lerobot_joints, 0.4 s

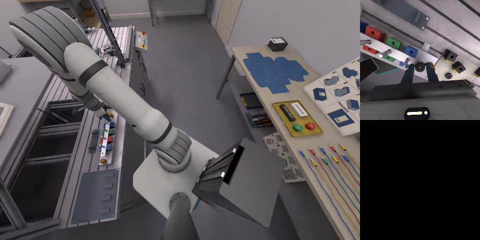R joints -5 36 111 0 32 110, 557 45 76, 0 0 -100, 97 -25 0, 31. Torso joints 517. Base. Camera -39 96 734, 28 -40 -87, -82 -57 0
{"j1.pos": -5.2, "j2.pos": 36.3, "j3.pos": 111.2, "j4.pos": -0.3, "j5.pos": 32.4, "j6.pos": 110.1, "grip.pos": 29, "t1.pos": 516.5, "forward.pos": 0.0, "left.pos": 0.0, "turn_left.pos": 0.0}

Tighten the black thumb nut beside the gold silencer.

{"j1.pos": -5.2, "j2.pos": 36.1, "j3.pos": 111.4, "j4.pos": 0.0, "j5.pos": 32.2, "j6.pos": 58.0, "grip.pos": 29, "t1.pos": 516.6, "forward.pos": -0.2, "left.pos": 0.0, "turn_left.pos": 0.0}
